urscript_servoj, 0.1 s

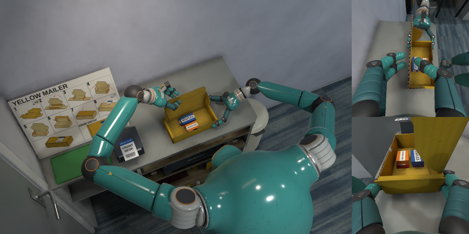R joints 45 53 -49 93 127 -49 11, 445 -62 881, -1 92 -40, 100 1 1, 104, tips 0 -60 146, 12 60 147, -12 61 147. L joints 78 64 -59 100 117 -58 45, 488 73 1044, 6 -71 -70, -100 -2 -6, 17, tips 0 17 145, 12 -18 146, -12 -17 146. Torso joints 480. Base. Camera -247 338 2332, 45 -16 -88, -39 -92 -4
servoj([0.7929, 0.9174, -0.8592, 1.6186, 2.2120, -0.8485, 0.1936]) # right
rq_move(45) # right
set_thumb([0.000, -0.060, 0.146]) # right
set_index([0.012, 0.060, 0.147]) # right
set_middle([-0.012, 0.061, 0.147]) # right
servoj([1.3692, 1.1180, -1.0285, 1.7432, 2.0453, -1.0037, 0.7869]) # left
rq_move(220) # left
set_thumb([0.000, 0.017, 0.145]) # left
set_index([0.012, -0.018, 0.146]) # left
set_middle([-0.012, -0.017, 0.146]) # left
set_torso([0.480])
set_base([0.000, 0.000, 0.0000])

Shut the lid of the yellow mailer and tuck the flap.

servoj([0.7923, 0.9174, -0.8589, 1.6187, 2.2115, -0.8476, 0.1929]) # right
rq_move(75) # right
set_thumb([0.000, -0.033, 0.147]) # right
set_index([0.012, 0.036, 0.148]) # right
set_middle([-0.012, 0.039, 0.148]) # right
rq_move(234) # left
set_thumb([0.000, 0.013, 0.145]) # left
set_index([0.012, -0.015, 0.146]) # left
set_middle([-0.012, -0.013, 0.146]) # left
